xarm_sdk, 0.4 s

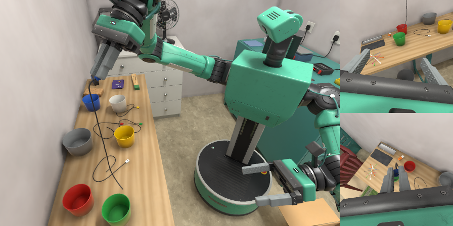R 747 -292 493, 72 -6 -69, -7 -100 1, 11. L 641 92 233, 53 -80 -27, -83 -42 -38, 110. Camera 974 48 693, -64 -42 -65, -55 83 0
right.set_servo_cartesian([747.3, -292.3, 492.7, 179.3, -46.4, -3.8])
right.set_gripper_position(84)
left.set_servo_cartesian([641.3, 91.9, 232.8, -125.2, -62.6, -114.5])
left.set_gripper_position(850)

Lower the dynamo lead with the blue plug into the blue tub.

right.set_servo_cartesian([715.5, -348.8, 491.5, 178.9, -44.9, -8.5])
right.set_gripper_position(0)
left.set_servo_cartesian([641.2, 91.8, 232.9, -125.3, -62.5, -114.4])
